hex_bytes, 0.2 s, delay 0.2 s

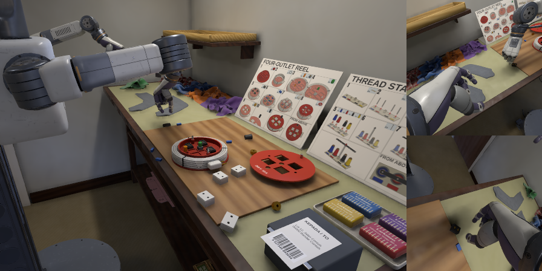R -159 354 1111, 19 98 -5, -83 19 52, 18, tips 15 23 125, 15 70 126, 6 43 74, -10 41 66, -22 39 60. L -403 195 1304, 11 93 -36, -95 -2 -32, 27, tips 15 -14 124, 21 -77 125, 6 -34 76, -9 -32 67, -20 -34 61. Base. Camera 1225, 0 39 92, 100 0 0

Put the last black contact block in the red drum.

8067D981981D8349B1C33800800800800800800800800800800800800800800800800800800800800800B84800800800800800800800800800800800800800800800800800800
